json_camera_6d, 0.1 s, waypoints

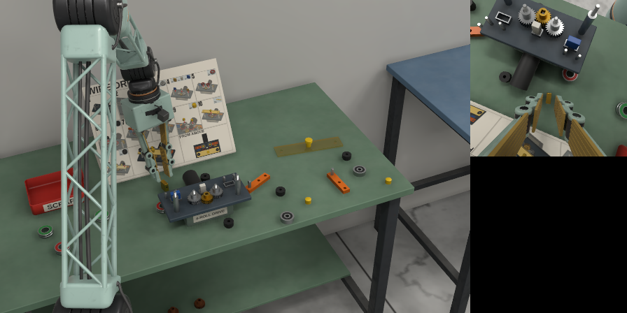R -216 42 1967, 14 86 49, -81 38 -45, 28. Base. Camera 1298, -4 -79 -61
{"arm": {"position": [-0.216, 0.042, 1.967], "rotation": [0.572, 0.335, -0.749, -0.809, 0.383, -0.446], "gripper": 0.028}, "base": [0.000, 0.000, 0.000]}

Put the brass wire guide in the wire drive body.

{"arm": {"position": [-0.216, 0.058, 1.980], "rotation": [0.610, 0.315, -0.727, -0.780, 0.404, -0.478], "gripper": 0.022}, "base": [0.000, 0.000, 0.000]}
